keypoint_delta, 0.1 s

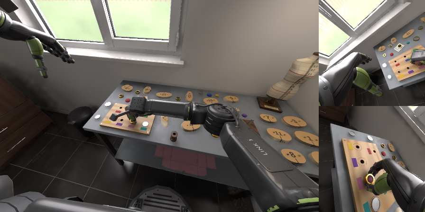R -153 493 381, -1 100 0, -55 0 84, 29, tips 15 23 124, 24 67 125, 6 67 126, -10 43 56, -22 42 51. L -361 168 370, 0 100 0, -13 0 -99, 96, tips 15 12 123, 21 -106 124, 4 -106 125, -13 -107 122, -28 -104 102. Base. Head 7 45. Camera 529, 0 70 71, 100 0 0

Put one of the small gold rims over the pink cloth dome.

R500502500492501512508501487t501520495i499492498m500490497r500500500l500500500 L500500500 B500500500
